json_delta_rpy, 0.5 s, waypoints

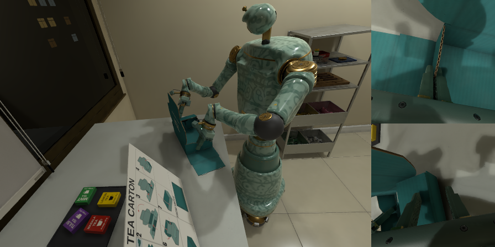R 521 -133 82, 50 47 -73, 3 -85 -52, 45. L 496 131 31, 50 2 -87, 3 -100 -1, 3. Base. Camera 672 800 631, -16 -82 -54, -95 27 -13

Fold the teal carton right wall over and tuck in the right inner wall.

{"right": {"position": {"x": 3.0, "y": 47.0, "z": -8.0}, "rotation": {"roll": -2.4, "pitch": -1.5, "yaw": -0.5}}, "left": {"position": {"x": 0.5, "y": 1.9, "z": -6.0}, "rotation": {"roll": 0.3, "pitch": 0.5, "yaw": -0.4}, "grip": 0.02}, "base": {"forward": 0.0, "left": -0.4, "turn_left": 0.0}}
